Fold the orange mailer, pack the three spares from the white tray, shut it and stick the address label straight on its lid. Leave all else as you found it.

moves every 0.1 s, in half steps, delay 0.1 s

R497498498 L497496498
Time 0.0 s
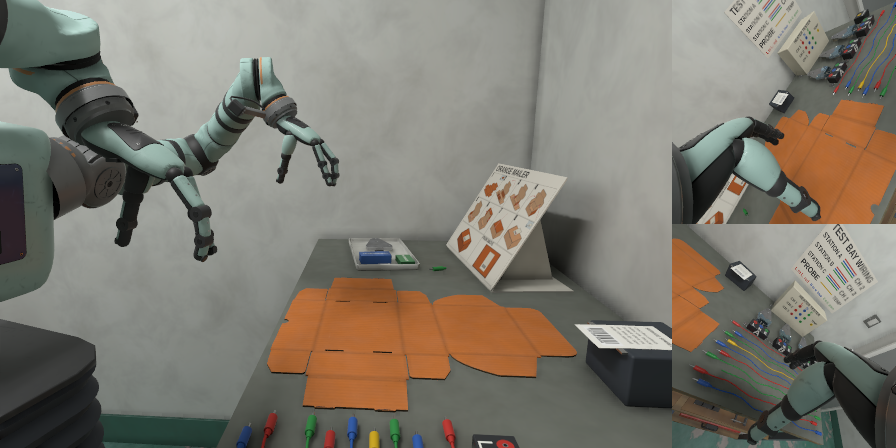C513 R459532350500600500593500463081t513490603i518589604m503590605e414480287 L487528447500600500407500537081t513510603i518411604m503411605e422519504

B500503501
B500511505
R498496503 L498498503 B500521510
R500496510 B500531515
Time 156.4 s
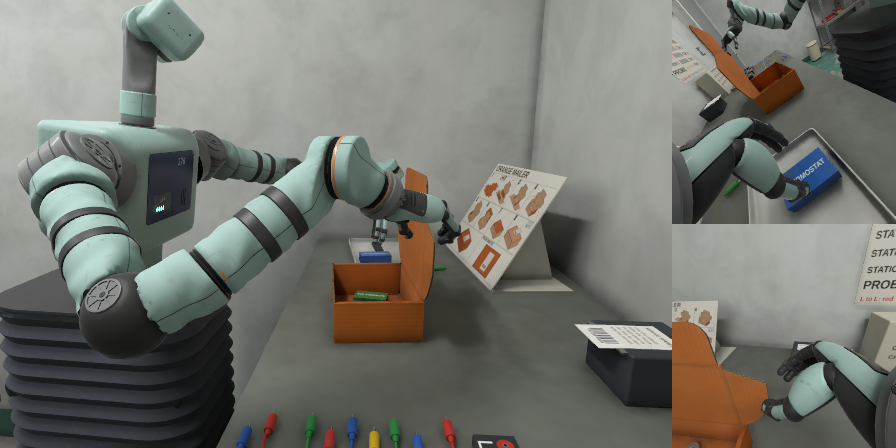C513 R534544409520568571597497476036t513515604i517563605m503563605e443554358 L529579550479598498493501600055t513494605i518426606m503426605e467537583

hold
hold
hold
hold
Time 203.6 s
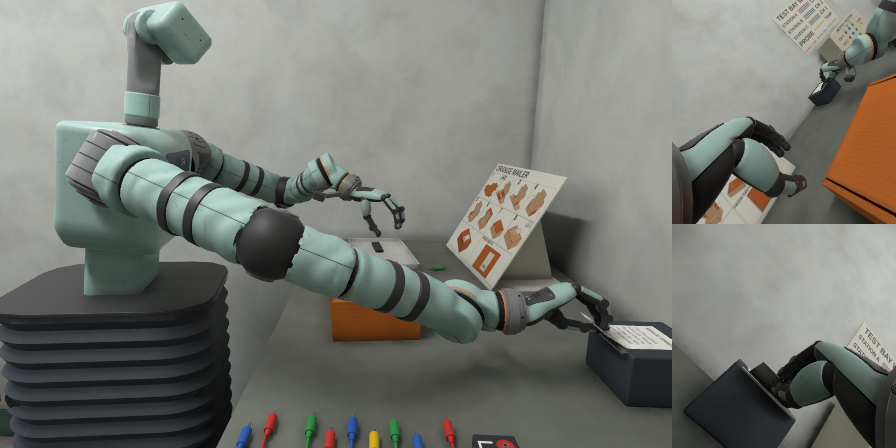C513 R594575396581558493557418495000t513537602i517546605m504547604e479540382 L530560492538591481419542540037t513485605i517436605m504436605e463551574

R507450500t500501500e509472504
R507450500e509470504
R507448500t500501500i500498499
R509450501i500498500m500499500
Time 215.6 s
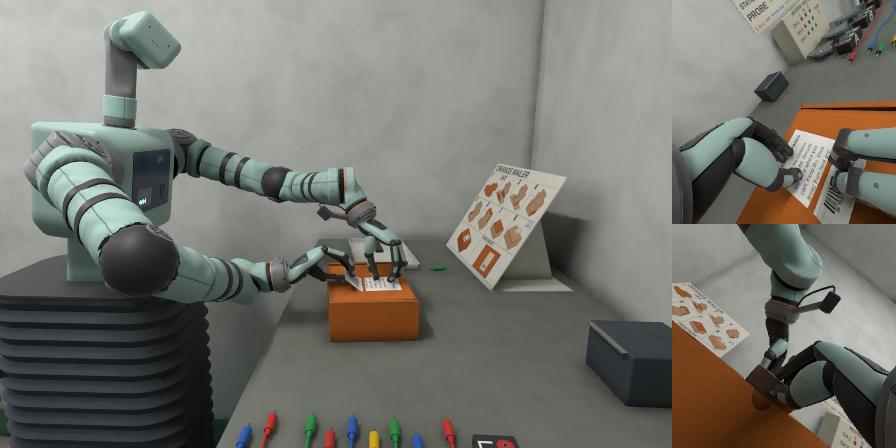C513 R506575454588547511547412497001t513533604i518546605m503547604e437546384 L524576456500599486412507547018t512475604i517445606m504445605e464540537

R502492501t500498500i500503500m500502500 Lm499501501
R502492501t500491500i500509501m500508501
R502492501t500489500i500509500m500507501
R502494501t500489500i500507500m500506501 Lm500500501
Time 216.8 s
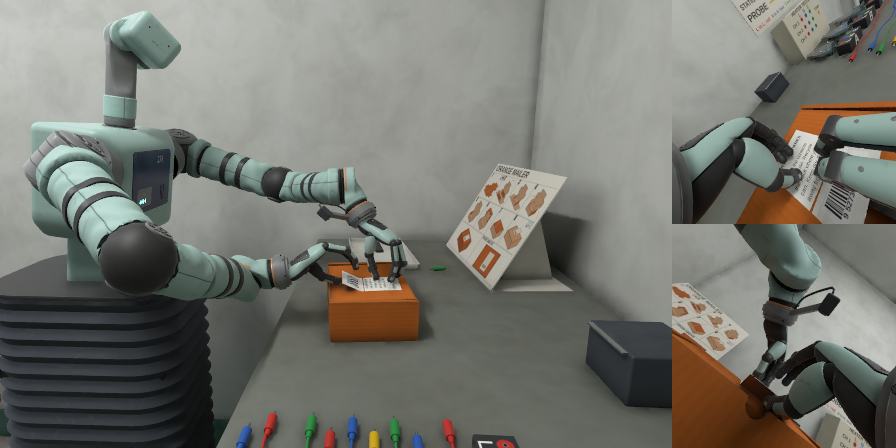C513 R506573454588547511547412497024t513520605i518556605m503556605e437546383 L524576456501599486412507547018t513476604i517445606m503447605e464540537

R476496500t500501500e495498497 Lm500498500
R477496501t500502500e495502497
R477498501t500502500e493504495 Lm500498501
R484498501 Lm500499501
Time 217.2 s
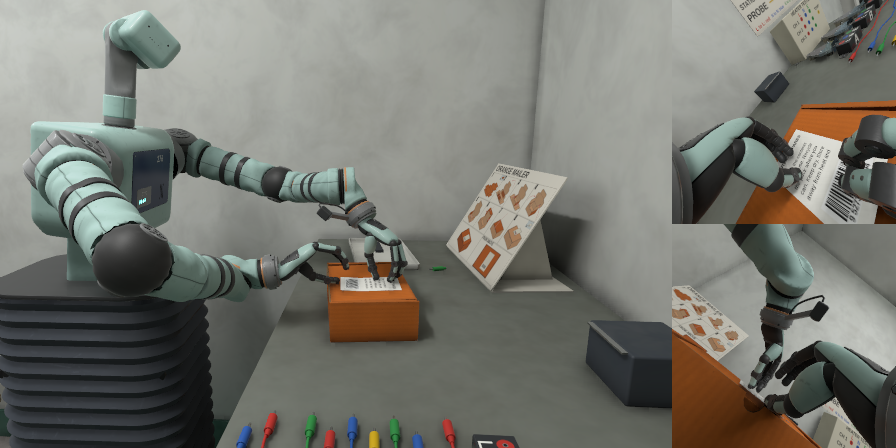C513 R501573453588547511547412497022t513521604i518556605m503556605e435546382 L524576456501599486412507547017t513475604i517445606m504445605e464540537

R493498500
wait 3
Lt501501501
hold
R502498501
hold
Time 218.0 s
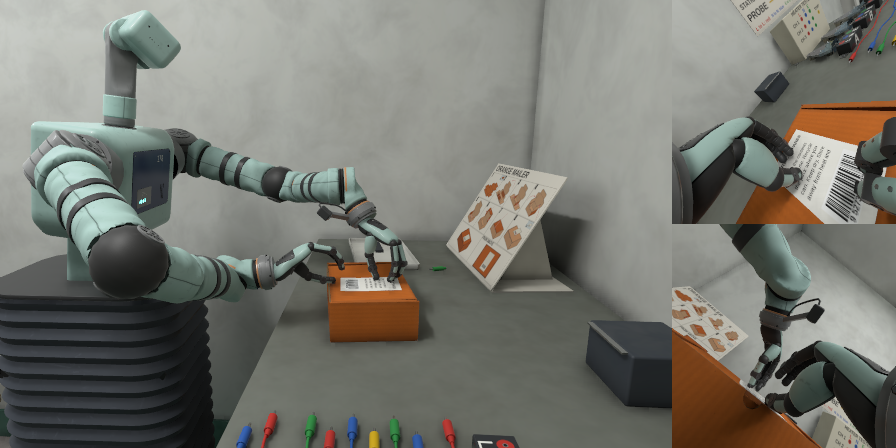C513 R500573453588547511547412497021t513522604i518556605m503556605e435546382 L524576456501599486412507547017t513475605i517445606m504446605e464540537

R500498503
hold
hold
R485486482t500499500i500501500m500501500 Lt501502500
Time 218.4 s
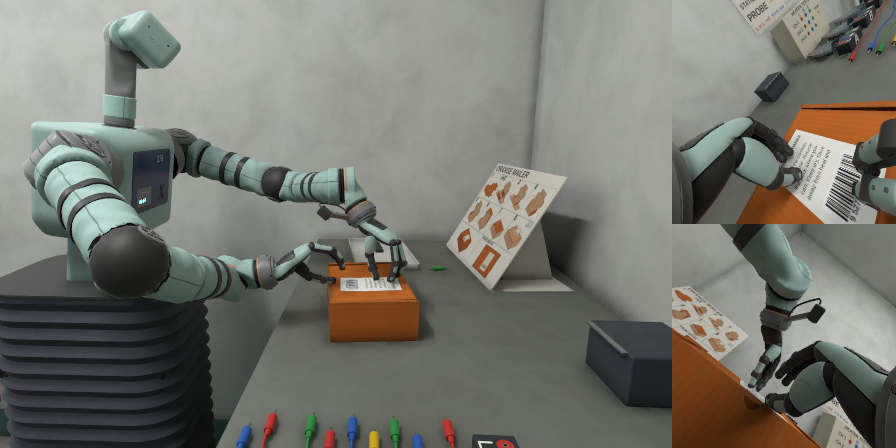C513 R500573453588547511547412497021t513522604i518556605m503556605e435546382 L524576456500599486412507547017t513475605i517445606m504446605e464540537

R475474463t500497500i500504500m500504500 L499506502t500499500i500502499m500501500
R478472451 L498500499t500495499i500505499
R489478443t500497500e468454463 L500492497t501490497i500507498m500503499
R492482438t500496500i500504500m500503500e466450464 L501482496t501486495i500509497m500504498
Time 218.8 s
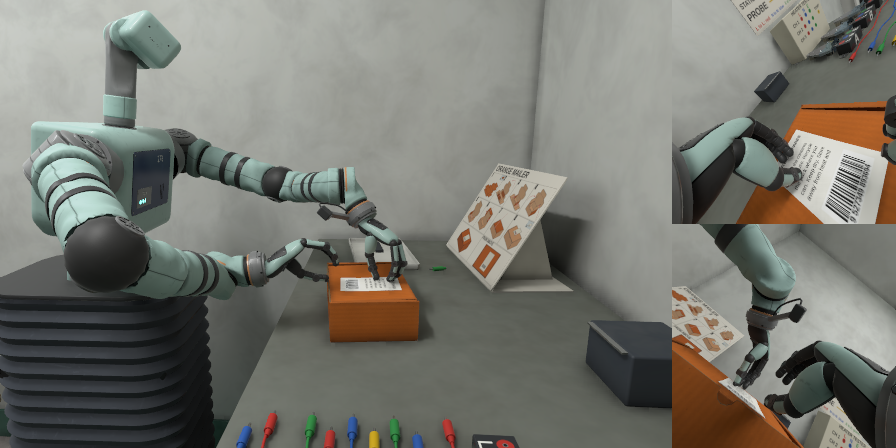C513 R496569446588547511548412497026t512520604i518559605m503559605e430541375 L524576456500599486412507547015t513475605i517447605m504446605e464540536

R491480440i500503500e462452466 L495478497
R490480442t500495500i500505500m500505500e461456472 L471488499t500493498i500504499
R490480442501500498500t500497500i500502500m500503500e458458476 L451500500t499510503i500494502m500497501
R491480440t500494500i500505500m500505500e457456477 L460514501t500505502i500497501m500499501
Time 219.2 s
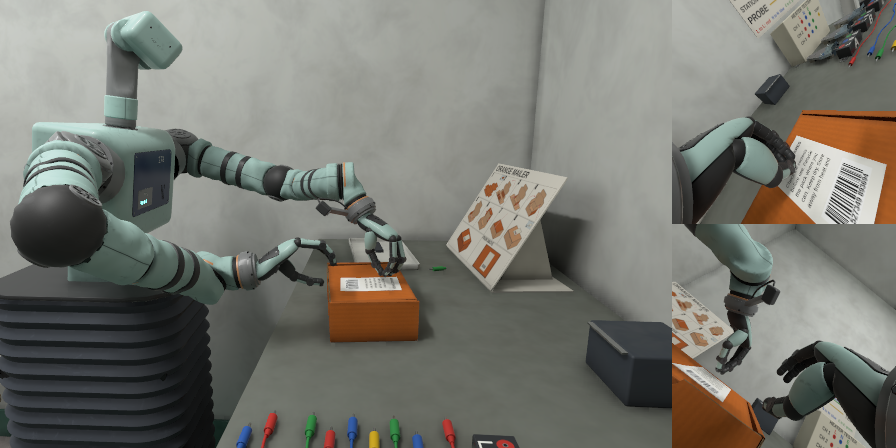C513 R495565431588547512547412497035t512516604i518563605m503563605e419527366 L521574455501599486412507547000t513463601i517454603m504450603e465541538

R493482444m500504500e462456481 L481524503t500507503i500497502m500499502
R497490466e480474491 L494516501t500502501i500499501m500499501
R500496490e492498497 L496502502t501496499i500503499m500501500
Re500504500 L489490502t501489497i500507498m500502500
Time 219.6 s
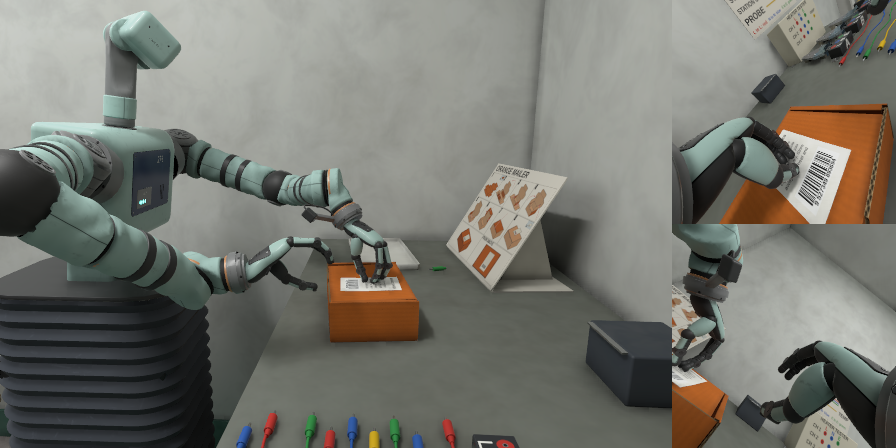C513 R493563421588546512547412496044t512511604i518567605m503568605e413522364 L517577455501599486412507547007t513469604i517450605m504449604e464543539

L479478502i500507497m500503499
L460480501
L447494499t499508502i500495501m500500501
L460512501
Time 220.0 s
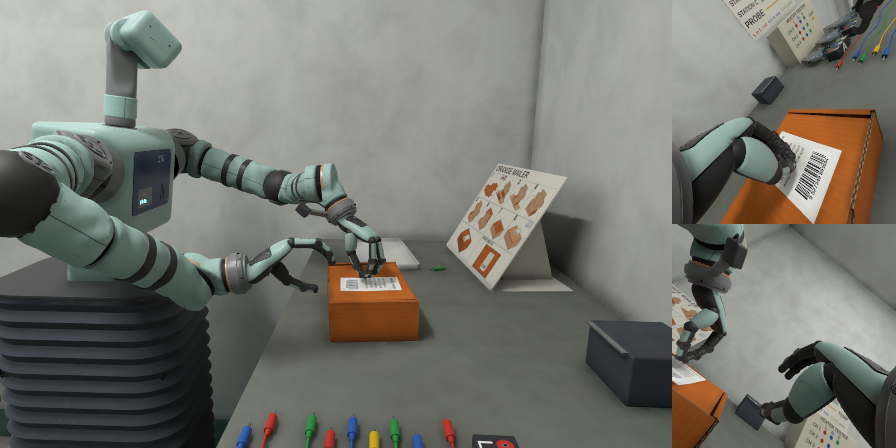C513 R494563421588547512547412496044t512511604i518567605m503568605e413522364 L511574454501599486412507547000t513462602i518454603m504451603e464544542

L481524503i500496502
L492516501t500504501
hold
L497506500t500503501m500500501
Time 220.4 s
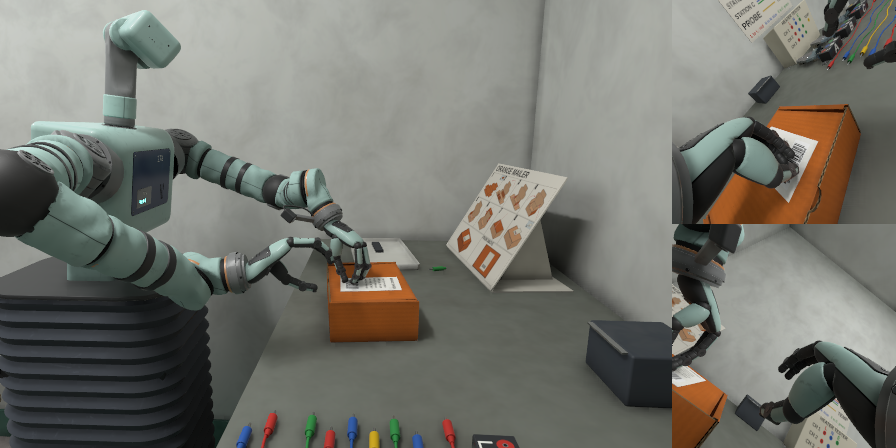C513 R494563421588546512547412496044t512511604i518567605m503568605e413522364 L507577454501599486412508547007t512469603i518450605m503450604e463546542

hold
Lt500503502
Lt501504502m500499502
L499500502
L498474503t501506501e508482503
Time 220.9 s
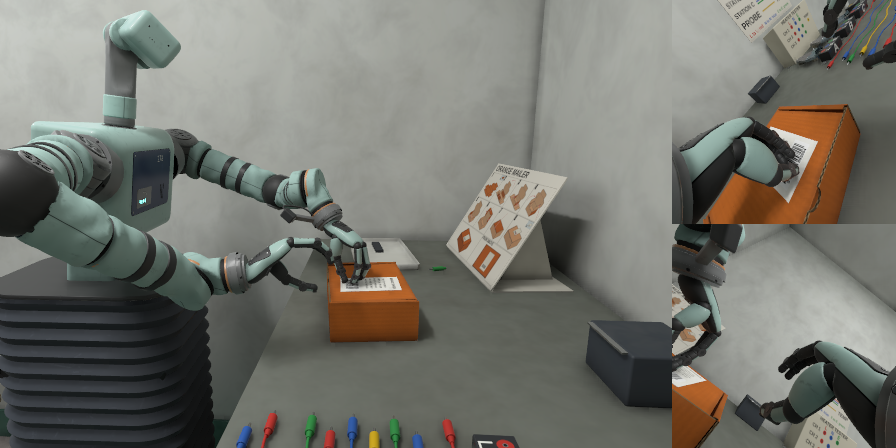C513 R494563421588546512547412496044t512511604i518567605m503568605e413522364 L507577454501599486412507547006t512469604i518450606m503450605e463546542

L497446508t501507501i500499500m500497502
L495442521t500503500i500498500m500497500
L492454536t500499499i500499500m500499499
L491466545t499501499i500496500m500496499
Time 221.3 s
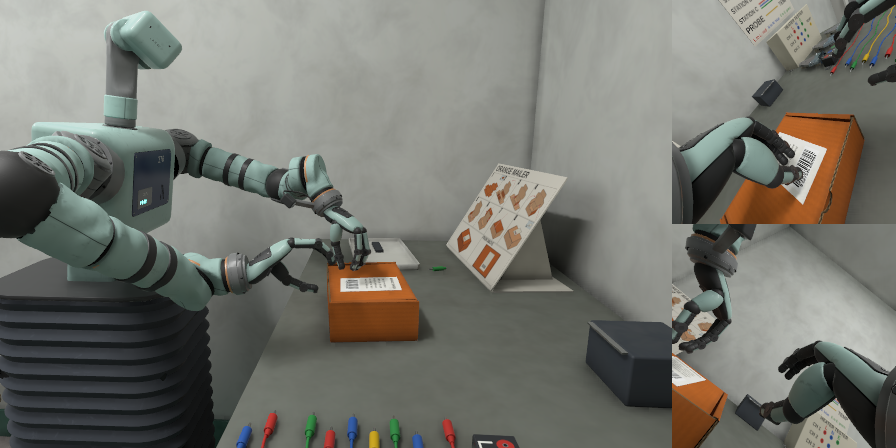C513 R494563421588546512547412496044t512511604i518567605m503568605e413522364 L506568457501599486412507547015t513475605i518449606m503448606e466541546

L490474549t499499499i500499499m500499499
L490478549t500505500i500494500m500494500
L492478550t500502500i500498500m500499500
L492478550t500507500i500493500m500493500
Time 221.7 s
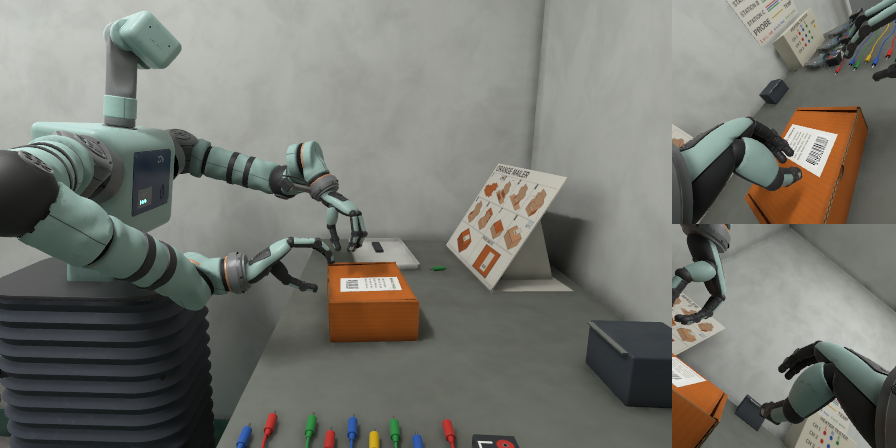C513 R494563421588546512547412496044t512511604i518567605m503568605e413522364 L505562468501599486412507547019t513476605i518445605m503444605e466540556

L489478551t500502500i500498500m500499500
L489478551t500507500i500493500m500494500
L490476549t500502500i500498500m500499500
L490478549t500507500i500494500m500493500
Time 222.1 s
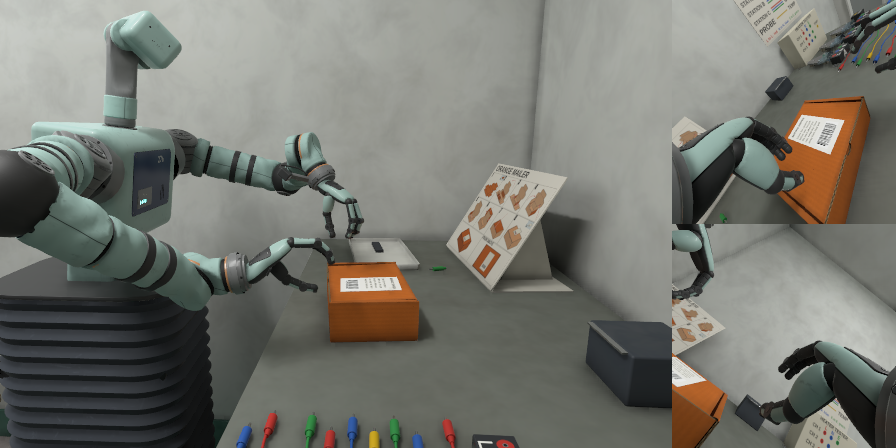C513 R494563421588546512547412496044t512511604i518567605m503568605e413522364 L503558477501599486412507547027t513480605i518441605m503441605e466539564

L492478550t500502500i500499500m500498500
L492478550t500506500i500494500m500494500
L490478546t500507500i500494500m500494500
L492484529t500506500i500494500
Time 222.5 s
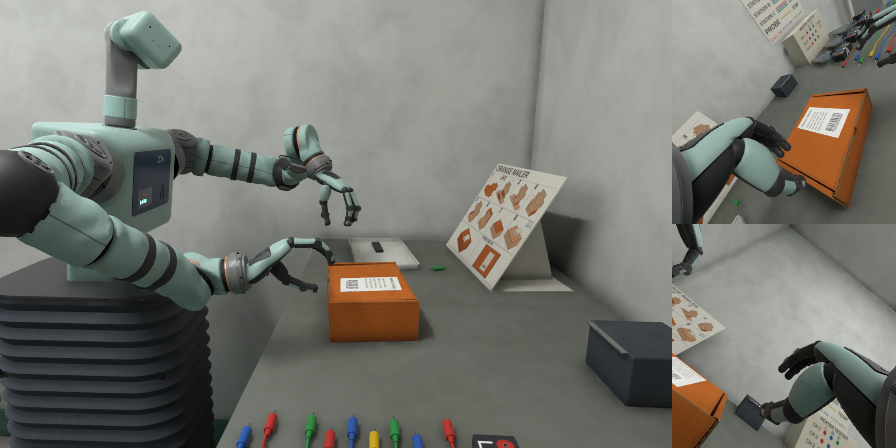C513 R494563421588546512547412496044t512511604i518567605m503568605e413522364 L501554489501599486412507547039t512486605i518435605m503435606e464536576

L498494510
hold
hold
hold
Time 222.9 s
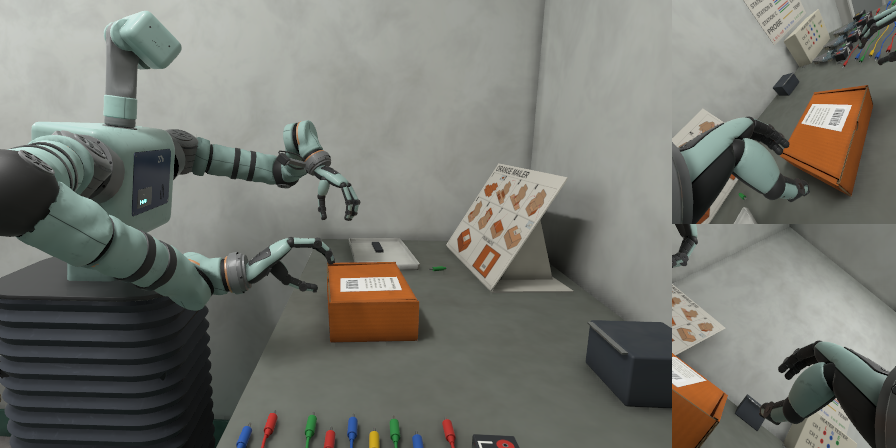C513 R494563421588546512547412496044t512511604i518567605m503568605e413522364 L501553491500599486412507547048t512491605i518431605m503431605e464536577

hold
hold
hold
hold
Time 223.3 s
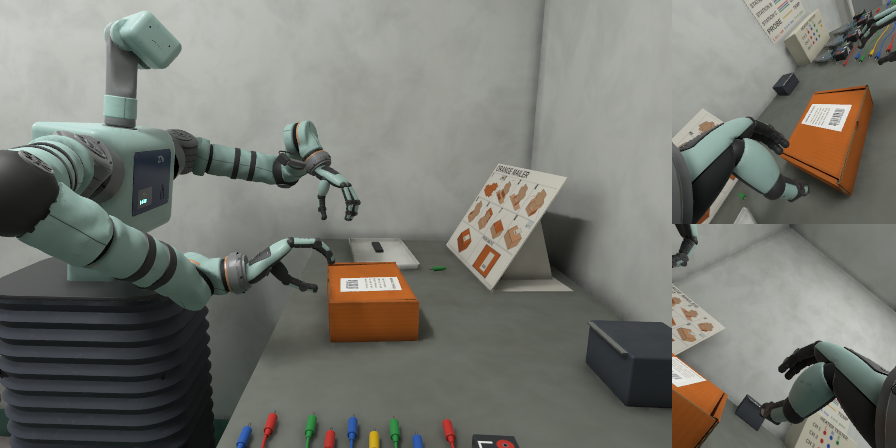C513 R494563421588546512547412496044t512511604i518567605m503568605e413522364 L501553491500599486412507547048t512491605i518430605m503430605e464536577

hold
hold
hold
hold
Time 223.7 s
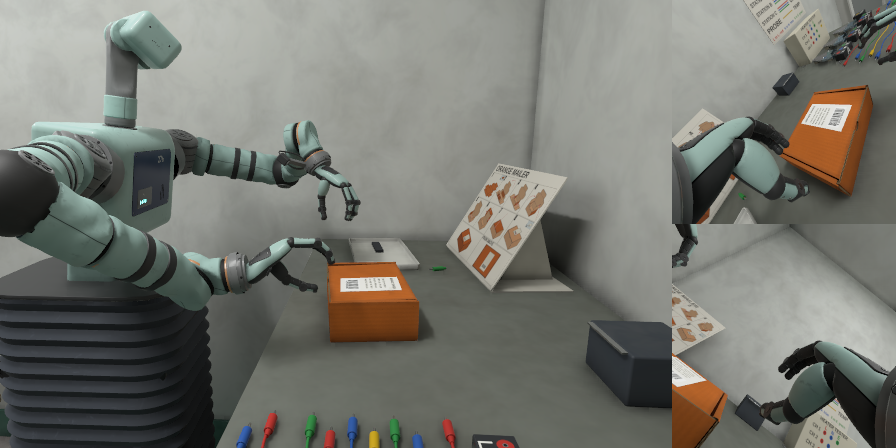C513 R494563421588546512547412496044t512511604i518567605m503568605e413522364 L501553491500599486412507547048t512491605i518430605m503430605e464536577

done
